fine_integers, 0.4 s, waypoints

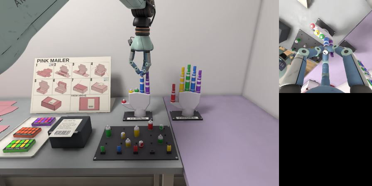R 602 84 227, -1 4 -100, 59 -81 -4, 9, tips 0 -12 145, 12 6 145, -11 6 145. Base. Camera -16 -276 400, 80 48 -36, 51 -86 -3
60173,8430,22684,-29432,-9624,-2,923,0,-1193,14507,1167,634,14535,-1084,648,14513,0,0,0

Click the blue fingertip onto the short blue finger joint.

60168,8462,20926,-29410,-9695,74,0,0,169,13746,-839,-388,13245,765,-362,13356,-54,-2,0
